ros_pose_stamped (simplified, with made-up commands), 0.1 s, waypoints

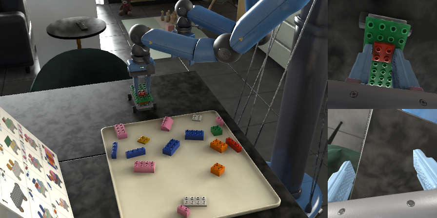R 283 -328 839, 1 -1 -100, -50 87 -1, 94. L 510 -122 827, 0 0 -100, 100 1 0, 33. Base. Camera 747 1131 1542, -21 -82 -53, -97 26 -1
right_pose: {position: {x: 0.2829, y: -0.3282, z: 0.8391}, orientation: {x: -0.256, y: 0.967, z: -0.004, w: 0.005}}
right_gripper: {position: 0.0940}
left_pose: {position: {x: 0.5095, y: -0.1223, z: 0.8273}, orientation: {x: 0.705, y: 0.710, z: 0.000, w: 0.003}}
left_gripper: {position: 0.0333}
base: {forward: 0.0000, left: 0.0000, turn_left: 0.000}

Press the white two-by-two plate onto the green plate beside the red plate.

right_pose: {position: {x: 0.2824, y: -0.3278, z: 0.8390}, orientation: {x: -0.256, y: 0.967, z: -0.004, w: 0.005}}
left_pose: {position: {x: 0.5021, y: -0.1102, z: 0.8468}, orientation: {x: 0.705, y: 0.709, z: -0.001, w: 0.002}}
base: {forward: -0.0001, left: 0.0001, turn_left: 0.000}
